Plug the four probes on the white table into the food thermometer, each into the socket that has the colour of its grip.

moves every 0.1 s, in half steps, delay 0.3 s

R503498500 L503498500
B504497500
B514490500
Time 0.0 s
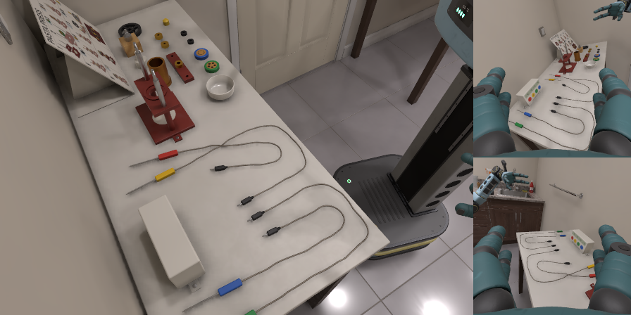C557 R510601447509507401403480489112t519434631i519566631m481566631r481434631e575629504 L578600310415507552552531580112t519566631i519434631m481434631r481566631e662651319

B527481500
B538473500
R487508509 B545469500
B545469500
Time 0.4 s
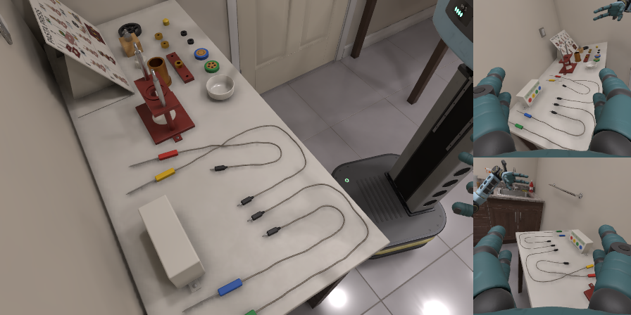C557 R508600447509507401403480489112t519434631i519566631m481566631r481434631e572629505 L575600311415506552551531580112t519566631i519434631m481434631r481566631e659651320

B540472500
B530479500
L516498496 B517489500
hold
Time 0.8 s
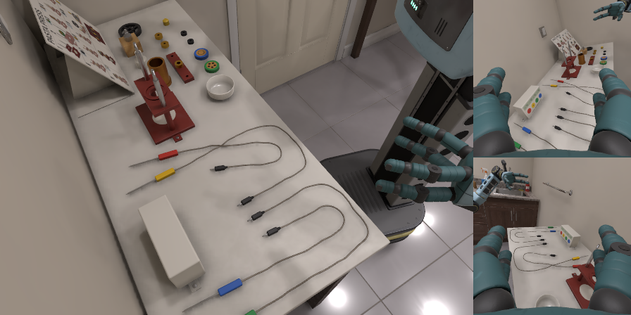C557 R484602457509507401402481489112t519434631i519566631m481566631r481434631e552629513 L551601321415507552552531580112t519566631i519434631m481434631r481566631e639651328

hold
hold
hold
hold
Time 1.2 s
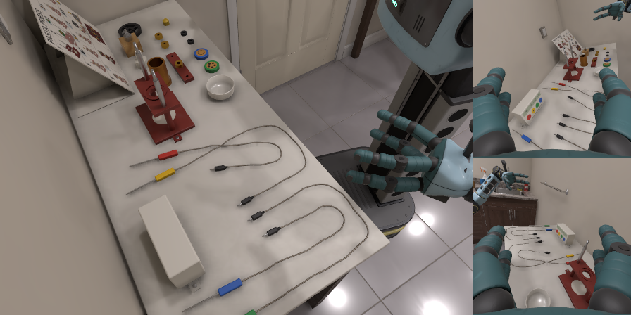C557 R478601460509507401403480489112t519434631i519566631m481566631r481434631e543629517 L546600323415507552552531580112t519566631i519434631m481434631r481566631e630651333

hold
hold
hold
hold
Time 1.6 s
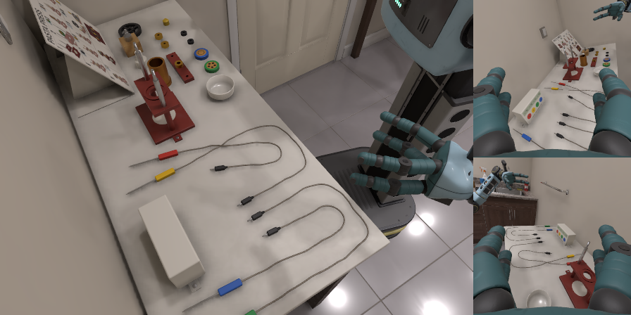C557 R478602459509507401403480489112t519434631i519566631m481566631r481434631e543629516 L546600323415507552552531580112t519566631i519434631m481434631r481566631e630651332

hold
hold
Lt500506497i500494497m500503499r500497499
Lt500517491i500483491m500508501r500492501
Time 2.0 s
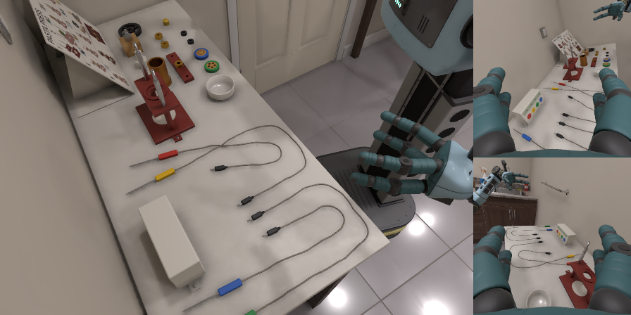C557 R478601459509507401403480489112t519434631i519566631m481566631r481434631e543629517 L546600323415507552552531580112t519566631i519434631m481434631r481566631e630651332

Lt500525484i500479487m500524505r500476505
Li500482488m500523504r500477504
Lt500511492i500487491m500524503r500476503
Lm500521500r500479500
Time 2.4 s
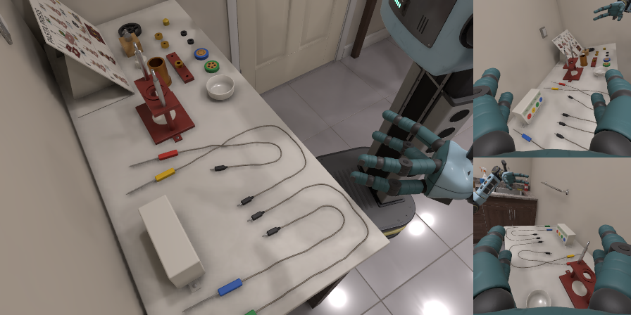C557 R478601459509507401403480489112t519434631i519566631m481566631r481434631e543629517 L546600323415507552552531580112t519577626i519425627m481439631r481561631e630651332

Li500496497m500517499r500483499
Lm500514498r500487498
Lm500510497r500490497
Lm500508497r500492497
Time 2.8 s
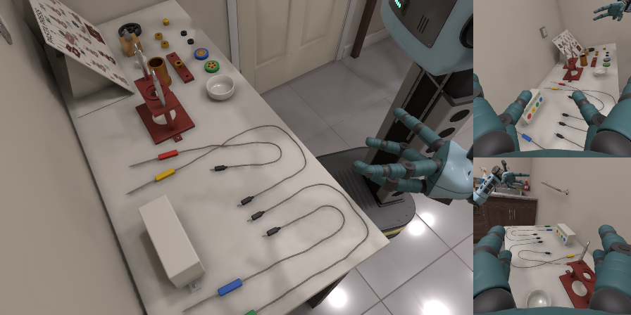C557 R478601459509507401403480489112t519434631i519566631m481566631r481434631e543629517 L546600323415507552552531580112t519592615i519409616m481466635r481534635e630651332

hold
hold
hold
hold
